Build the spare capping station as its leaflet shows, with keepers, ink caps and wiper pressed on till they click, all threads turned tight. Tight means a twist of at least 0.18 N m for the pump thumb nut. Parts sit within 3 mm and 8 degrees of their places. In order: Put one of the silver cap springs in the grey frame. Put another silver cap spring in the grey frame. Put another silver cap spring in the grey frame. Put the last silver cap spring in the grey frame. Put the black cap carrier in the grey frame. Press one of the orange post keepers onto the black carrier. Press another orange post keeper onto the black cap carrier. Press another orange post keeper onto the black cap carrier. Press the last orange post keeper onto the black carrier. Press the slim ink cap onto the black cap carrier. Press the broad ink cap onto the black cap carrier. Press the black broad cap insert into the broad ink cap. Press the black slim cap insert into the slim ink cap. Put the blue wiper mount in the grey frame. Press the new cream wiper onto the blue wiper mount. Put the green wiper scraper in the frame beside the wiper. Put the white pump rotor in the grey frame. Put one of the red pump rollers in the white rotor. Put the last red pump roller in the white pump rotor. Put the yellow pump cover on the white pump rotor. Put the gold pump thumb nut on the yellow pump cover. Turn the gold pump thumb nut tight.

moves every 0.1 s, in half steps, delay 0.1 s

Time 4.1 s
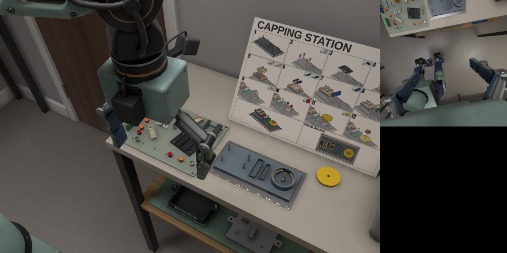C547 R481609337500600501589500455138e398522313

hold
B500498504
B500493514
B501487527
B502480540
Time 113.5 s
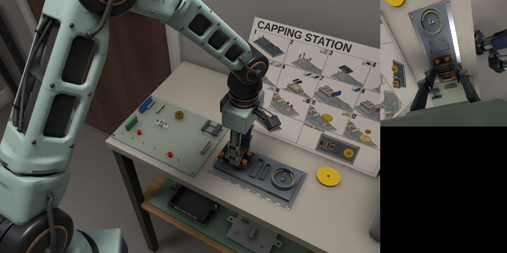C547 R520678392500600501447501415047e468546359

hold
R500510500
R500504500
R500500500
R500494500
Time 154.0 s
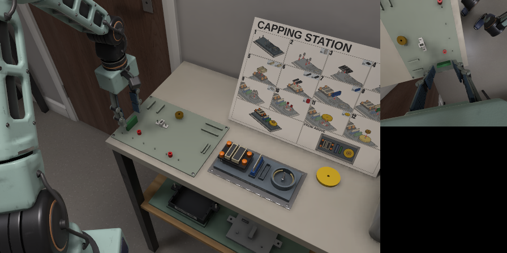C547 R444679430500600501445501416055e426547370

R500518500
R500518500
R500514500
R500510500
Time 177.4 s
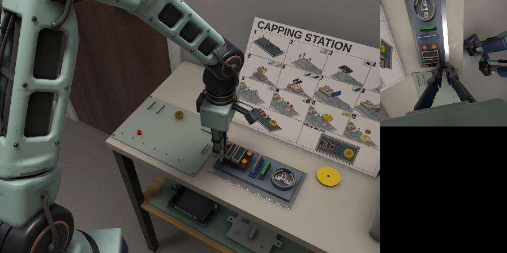C547 R512672387499600501462500407011e461539353

R595500464
R595500464
R595500466
R593502465
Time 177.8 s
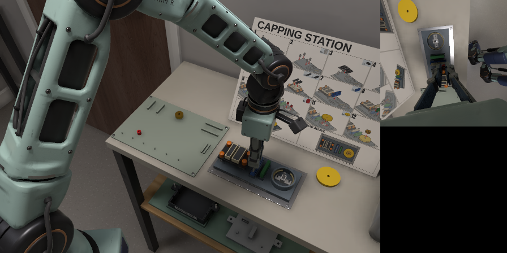C547 R533672379499600501462501407011e473544352

R584506467
R568510473
R546520484
R522528494
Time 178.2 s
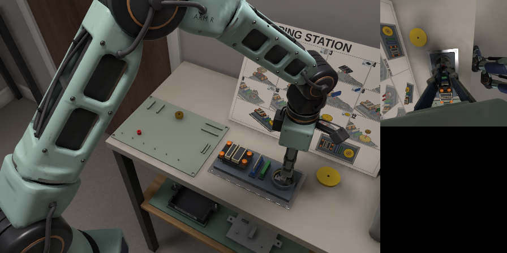C547 R548675374499600501462500407011e483550351

R509526498
R501520498
R500512500
R500508500
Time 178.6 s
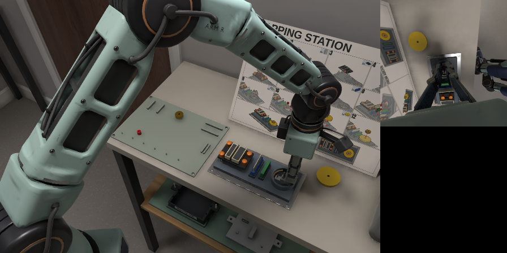C547 R549679373500600501462501407011e485553352

hold
R498502499
hold
hold
hold
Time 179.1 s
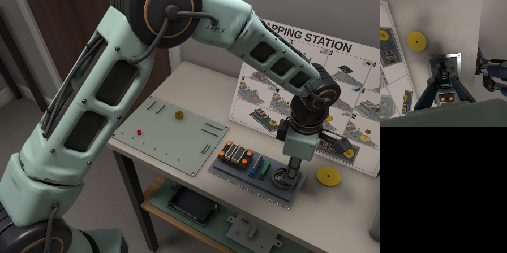C547 R549680373500600501462501407011e485553352

R500502500
R500504500
R500506500
hold
R500504500
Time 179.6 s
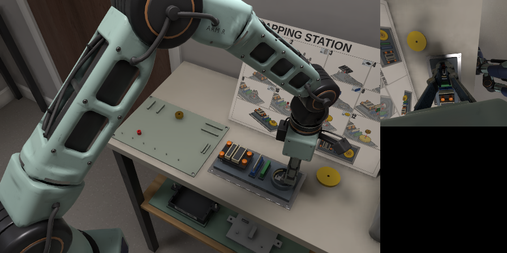C547 R549681373500600501462501407011e486554352

R500506500
hold
hold
R500498500
R500494500
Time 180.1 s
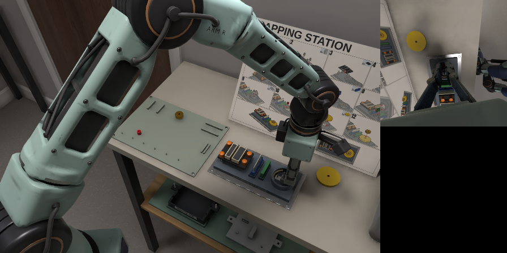C547 R549681373500600501462501407011e486554352

R500492500
R500494500
hold
R500498500
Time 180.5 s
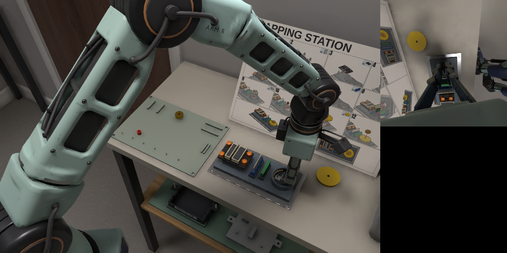C547 R549680373500600501462501407011e485553352

hold
hold
hold
R500504500
R500508500
